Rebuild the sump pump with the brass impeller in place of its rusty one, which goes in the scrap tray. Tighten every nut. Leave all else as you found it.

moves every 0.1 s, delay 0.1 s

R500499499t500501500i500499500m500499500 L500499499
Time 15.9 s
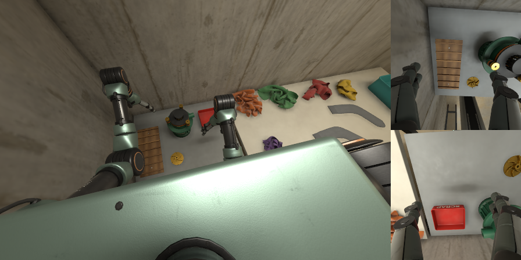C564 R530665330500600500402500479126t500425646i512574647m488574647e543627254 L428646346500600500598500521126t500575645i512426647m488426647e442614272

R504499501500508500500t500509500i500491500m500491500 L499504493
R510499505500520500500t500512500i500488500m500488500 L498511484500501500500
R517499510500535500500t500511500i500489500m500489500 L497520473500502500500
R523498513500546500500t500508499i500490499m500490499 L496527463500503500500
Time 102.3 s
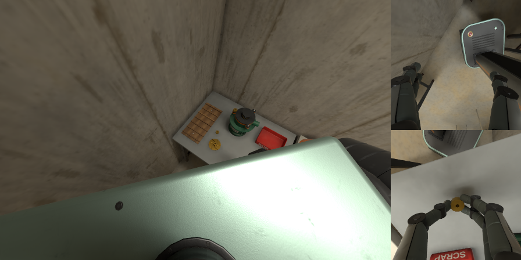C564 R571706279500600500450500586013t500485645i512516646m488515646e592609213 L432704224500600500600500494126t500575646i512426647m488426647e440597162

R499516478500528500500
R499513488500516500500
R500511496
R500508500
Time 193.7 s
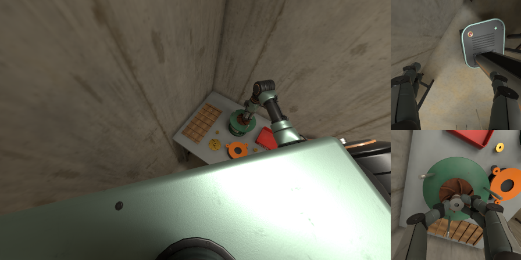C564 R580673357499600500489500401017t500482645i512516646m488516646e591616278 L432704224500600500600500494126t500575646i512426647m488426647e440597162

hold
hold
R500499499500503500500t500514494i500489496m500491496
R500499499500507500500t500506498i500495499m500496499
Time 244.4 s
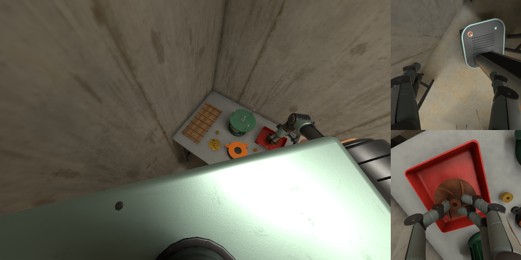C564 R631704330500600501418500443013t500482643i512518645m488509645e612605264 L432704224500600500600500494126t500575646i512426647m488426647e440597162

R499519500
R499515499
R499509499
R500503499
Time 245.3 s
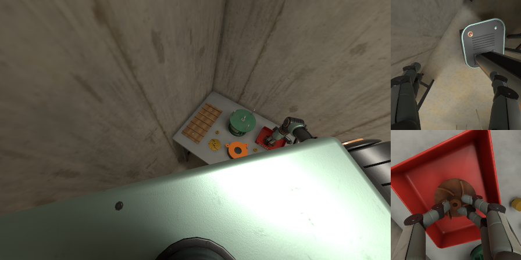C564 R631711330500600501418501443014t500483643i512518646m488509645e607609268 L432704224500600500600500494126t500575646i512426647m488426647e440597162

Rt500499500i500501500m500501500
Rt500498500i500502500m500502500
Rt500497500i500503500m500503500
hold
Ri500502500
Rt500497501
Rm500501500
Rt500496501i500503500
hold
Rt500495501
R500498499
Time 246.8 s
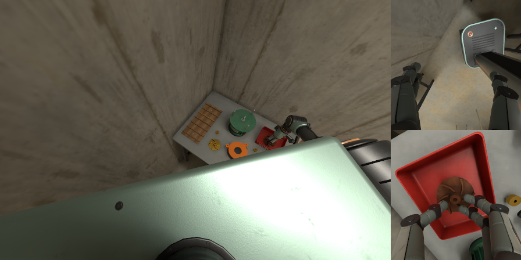C564 R631703330500600501418501442025t500476644i512523646m488513645e612605263 L432704224500600500600500494126t500575646i512426647m488426647e440597162

R486481497m500509501
R475488496t500501501m500508501
R461491494t500500501
R451490491t500499501
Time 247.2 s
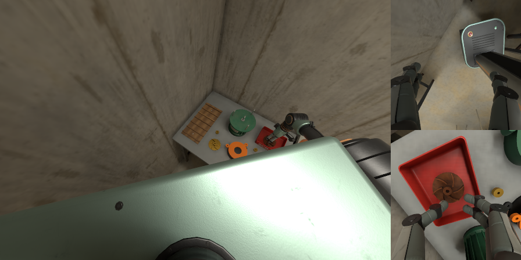C564 R622698328500600501418501443028t500477645i512523647m488522646e616602258 L432704224500600500600500494126t500575646i512426647m488426647e440597162

R441489489
R438489487
R436490487
R435492487
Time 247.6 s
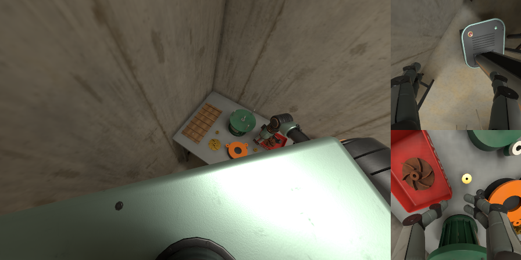C564 R598694324500600501418501442029t500476645i512523647m488523646e611607251 L432704224500600500600500494126t500575646i512426647m488426647e440597162

R436495488
R434497490
R435502495
R435507500
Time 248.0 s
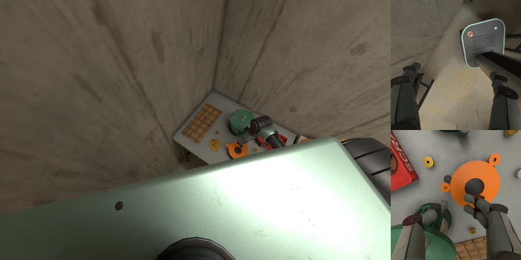C564 R571693321500600501418501443029t500476645i512523647m488523646e592620245 L432704224500600500600500494126t500575646i512426647m488426647e440597162

R436512504
R438515508
R445516509
R450515509
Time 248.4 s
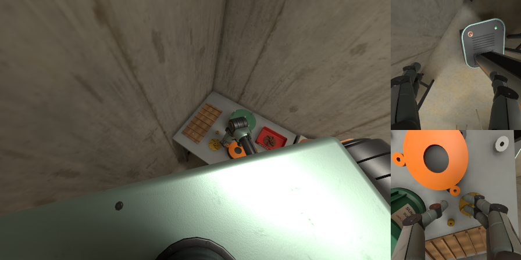C564 R547698324500600501418500443029t500476645i512523647m488523646e564628247 L432704224500600500600500494126t500575646i512426647m488426647e441597162

R464512507
R475508505
R488504503
R496501501
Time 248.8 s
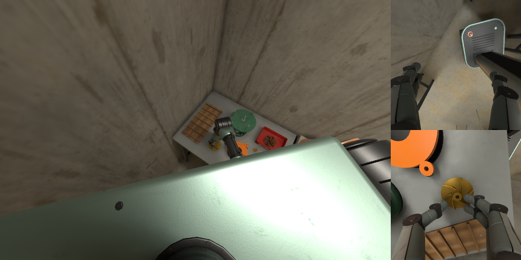C564 R535702326500600500418500442029t500476645i512523647m488523646e553629250 L432704224500600500600500494126t500575646i512426647m488426647e441597162

hold
hold
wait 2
R502500500
hold
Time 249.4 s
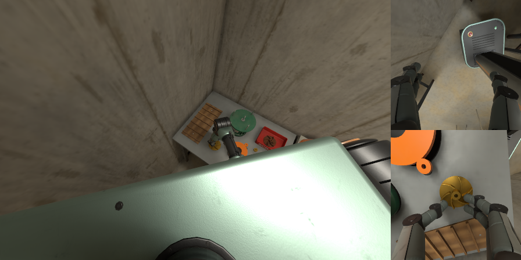C564 R535702326500600501418500443029t500476645i512523647m488523646e552628250 L432704224500600500600500494126t500575646i512426647m488426647e441597162

hold
R500500500
hold
hold
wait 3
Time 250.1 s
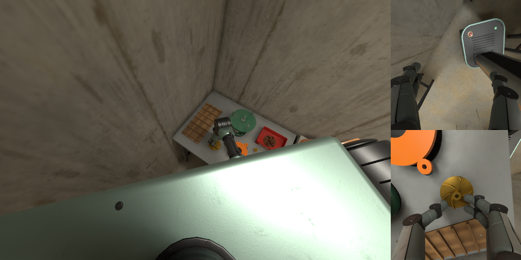C564 R535702326500600501418500443029t500476645i512523647m488523646e552628250 L432704224500600500600500494126t500575646i512426647m488426647e441597162

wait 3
R499506500500490500500t500497500i500503500m500503500
R497512500500481500500
R497515500500480500500
R498514500500486500500
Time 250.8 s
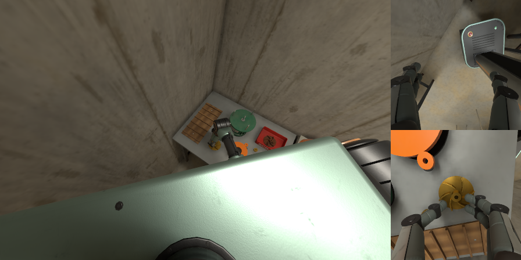C564 R535706327500600501429500430034t500474645i512525647m488525646e552628251 L432704224500600500600500494126t500575646i512426647m488426647e441597162

R499515500500493500500
R500515500
R500509500
R500503500
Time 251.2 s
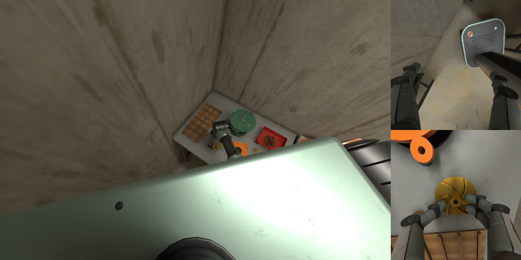C564 R534712327500600500436500424035t500473645i512525647m488525646e552628253 L432704224500600500600500494126t500575646i512426647m488426647e441597162

Ri500501500
hold
Rt500504500i500496500m500496500
Rt500505500
Rt500505500i500496500m500496500
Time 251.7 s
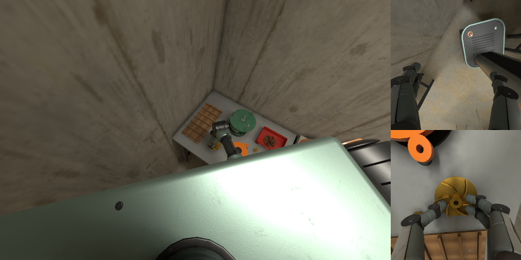C564 R534712327500600500435500424031t500475646i512524646m488523646e552628253 L432704224500600500600500494126t500575646i512426647m488426647e441597162

Rt500499500i500500501m500496500
Rt500499500m500496500
Rm500496501
Ri500501500m500496501
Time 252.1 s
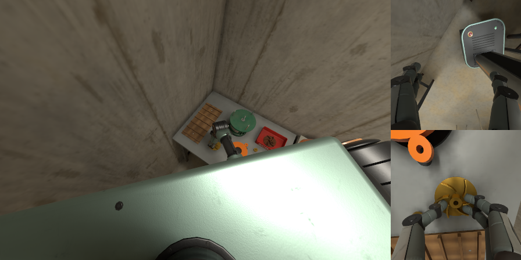C564 R534712327500600500435500424029t500475646i512523647m488519646e552628253 L432704224500600500600500494126t500575646i512426647m488426647e441597162

Rm500495500
Rm500494500
Rm500494500
Rt500501500i500499500m500499500
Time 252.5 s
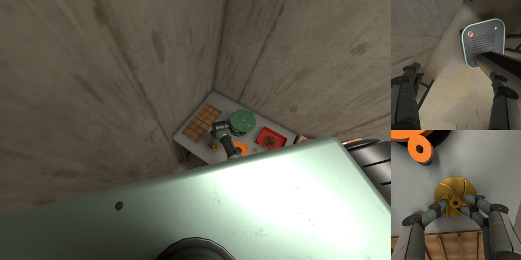C564 R534712327500600500435500424026t500475646i512523647m488514647e551628253 L432704224500600500600500494126t500575646i512426647m488426647e441597162

Rt500518494i500487496m500489495
Rt500534484i500474490m500477488
Rt500542473i500466483m500469481
R500498500t500539475
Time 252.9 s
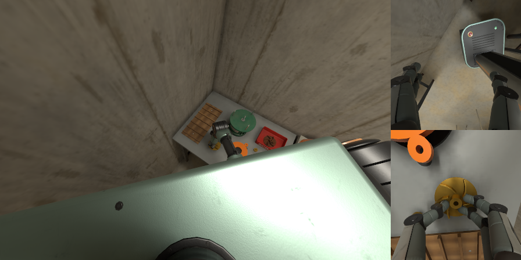C564 R534712326500600500435500424018t500480645i512521646m488510645e551628253 L432704224500600500600500494126t500575646i512426647m488426647e441597162

R501489500t500538475i500466483m500469482
R502477500t500535478i500466483
R507464501t500534479
R512453502
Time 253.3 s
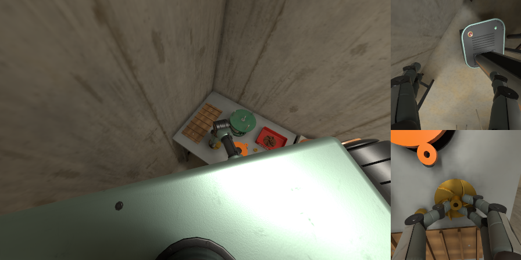C564 R535707326500600500435500424013t500484643i512519645m488509645e552628251 L432704224500600500600500494126t500575646i512426647m488426647e441597162

R517443503
R520438504
R524435507
R527439511
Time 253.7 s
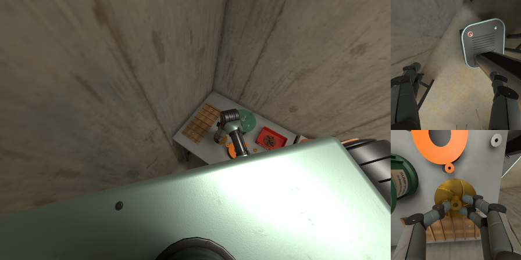C564 R543680328500600501435500424013t500484643i512519645m488509645e561629251 L432704224500600500600500494126t500575646i512426647m488426647e441597162

R533444518
R538451525
R545464534
R549476540
